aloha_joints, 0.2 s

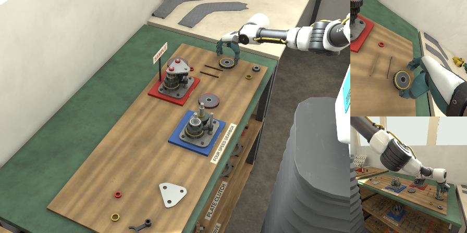R joints 5 48 54 45 -34 10, 368 -688 52, 1 -1 -100, 83 -56 2, 70, tips 15 5 125, 24 90 126, 6 89 125, -10 40 66, -21 39 59. Torso joints 440. Camera 292 715 1074, 15 -69 -70, -98 -21 1
[0.089, 0.846, 0.939, 0.785, -0.588, 0.181, 0.72, 0.015, 0.005, 0.125, 0.024, 0.090, 0.126, 0.006, 0.089, 0.125, -0.010, 0.040, 0.066, -0.021, 0.039, 0.059, 0.440]

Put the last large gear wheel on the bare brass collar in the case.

[0.156, 0.808, 0.842, 0.791, -0.569, 0.096, 0.78, 0.015, 0.001, 0.124, 0.024, 0.092, 0.125, 0.006, 0.092, 0.125, -0.010, 0.040, 0.066, -0.021, 0.039, 0.059, 0.440]
